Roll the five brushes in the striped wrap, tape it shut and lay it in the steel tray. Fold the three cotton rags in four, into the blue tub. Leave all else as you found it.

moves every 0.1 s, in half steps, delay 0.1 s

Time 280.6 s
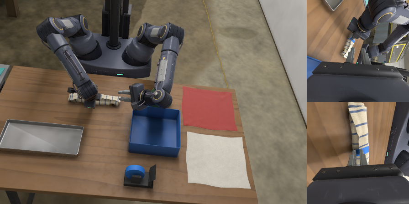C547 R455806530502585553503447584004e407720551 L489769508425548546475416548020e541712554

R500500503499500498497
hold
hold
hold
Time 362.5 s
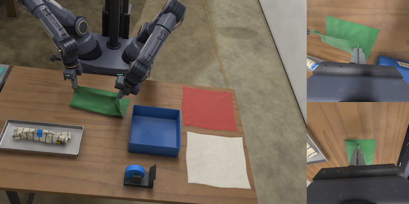C547 R434792539508599491517507598002e377697590 L488792527466593513593535495003e542693575

R508530540477508507500 L509528532485512507500
R508530538480506507500 L509528532490510506500
R507528533482506507500 L507528530492508506500
R506528532482504507500 L508528528492508506500
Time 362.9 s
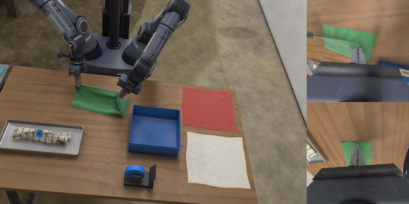C547 R436799547502597476521523595002e382693593 L490799534461592508590540484003e546693577

R505526527482504507500 L507526523491508505500
R504524523484504509500 L506524519491506505500
R503522519488504505500 L506522516495504504500
R503520516493502504500 L506520513498502501500
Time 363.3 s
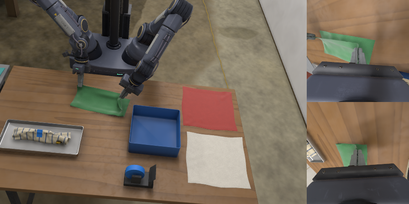C547 R437804551497594465522535591002e387693588 L491804539458590505588542478003e550694577

R502520514495500504500 L503518513
R502518512494500502500 L503518510
R501514510493502504500 L504514507
R500508506 L502508506
